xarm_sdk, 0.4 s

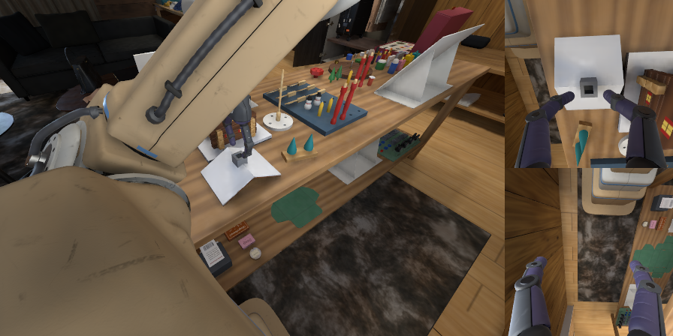R 366 -178 211, 0 0 -100, 0 100 0, 126, tips 0 -74 146, 0 74 147. L 290 424 109, 0 0 -100, 2 100 0, 44, tips 0 31 146, 0 -30 146. Base. Head 55 45. Camera 86 67 443, 40 58 -71, 82 -57 0
right.set_servo_cartesian([366.4, -177.9, 211.0, 180.0, -0.1, 180.0])
right.set_gripper_position(850)
right.move_thumb(0.0, -74.4, 146.1)
right.move_index(0.0, 73.7, 146.7)
left.set_servo_cartesian([289.9, 424.2, 109.2, -179.9, -0.3, 178.8])
left.set_gripper_position(298)
left.move_thumb(0.0, 30.6, 146.1)
left.move_index(0.0, -30.2, 146.3)
base.move(0.0, 0.0, 0.0)
head.move(55.1, 45.1)

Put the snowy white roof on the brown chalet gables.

right.set_servo_cartesian([366.5, -177.8, 211.3, 180.0, -0.2, 180.0])
right.move_index(0.0, 73.6, 146.7)
left.set_servo_cartesian([290.7, 424.1, 78.6, -180.1, 0.3, 178.8])
left.set_gripper_position(300)
left.move_thumb(0.0, 30.8, 145.9)
left.move_index(0.0, -30.4, 146.3)
